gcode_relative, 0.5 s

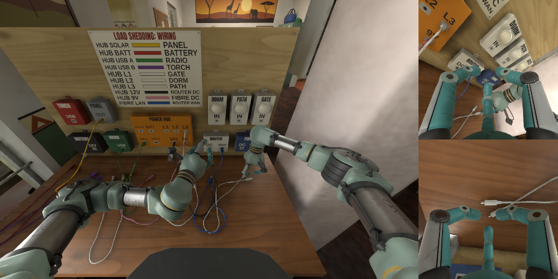R 596 -213 49, 0 -1 -100, 34 94 -1, 30, tips 0 -23 133, 20 11 132, -20 12 133. L 544 22 259, 95 -30 -1, -5 -17 98, 32, tips 0 24 146, 21 -12 146, -21 -12 147. Base. Head 0 36. Camera 115 -1 610, 81 0 -59, 0 -100 0

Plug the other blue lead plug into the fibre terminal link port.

T1 G91 G1 X-7.8 Y-8.9 Z-16.7 A0.5 B0.1 C1.5 S30.3
T2 G91 G1 X0.0 Y0.3 Z0.0 A0.0 B0.0 C0.0 S32.5
